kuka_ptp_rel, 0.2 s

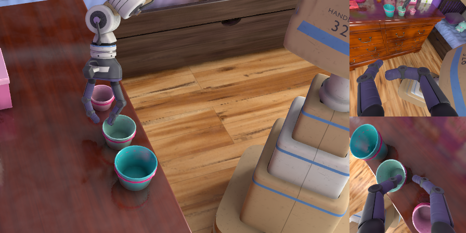R joints 107 46 -127 35 -49 44 -171, 575 -526 53, 47 26 -84, 6 -96 -26, 21, tips 0 -20 146, 0 18 147. L joints 90 48 -40 133 -73 19 -140, 323 92 231, 19 -77 -60, -89 -39 22, 20, tips 0 -29 104, 0 -65 147. Torso joints 484. Camera 1360 -111 1023, -66 -20 -73, -39 92 10

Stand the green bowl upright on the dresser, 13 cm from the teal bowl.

R: GRIP(21.8)
L: GRIP(20.3)
L: SET_thumb({thumb_x 0.0, thumb_y 1.2, thumb_z -2.1})
